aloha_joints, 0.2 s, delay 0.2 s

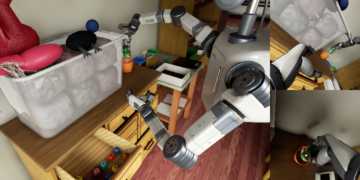R joints -58 119 31 52 95 -47 44, 498 -599 326, 1 -1 -100, 62 -79 1, 46, tips 14 16 124, 25 77 125, 5 78 125, -10 43 56, -22 42 50. L joints 41 16 -90 83 78 20 56, 380 -201 229, -18 -98 -2, -98 18 -1, 80, tips 15 0 124, 21 -94 125, 4 -94 126, -12 -95 122, -27 -94 107. Torso joints 630. Camera 345 601 771, 6 -83 -56, -100 -7 0
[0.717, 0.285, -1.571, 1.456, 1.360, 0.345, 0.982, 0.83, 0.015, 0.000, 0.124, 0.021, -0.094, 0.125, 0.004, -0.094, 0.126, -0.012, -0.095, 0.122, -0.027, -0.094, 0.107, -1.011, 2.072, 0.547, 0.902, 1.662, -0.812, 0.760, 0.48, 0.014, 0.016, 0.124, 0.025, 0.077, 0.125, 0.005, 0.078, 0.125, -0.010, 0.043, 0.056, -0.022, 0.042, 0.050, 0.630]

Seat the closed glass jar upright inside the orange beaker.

[0.722, 0.288, -1.574, 1.465, 1.379, 0.345, 0.966, 0.83, 0.015, 0.000, 0.124, 0.021, -0.094, 0.125, 0.004, -0.094, 0.126, -0.012, -0.094, 0.121, -0.028, -0.095, 0.107, -1.000, 2.074, 0.541, 0.903, 1.664, -0.817, 0.759, 0.32, 0.018, 0.061, 0.108, 0.021, 0.053, 0.119, 0.006, 0.054, 0.116, -0.011, 0.042, 0.057, -0.022, 0.042, 0.050, 0.596]
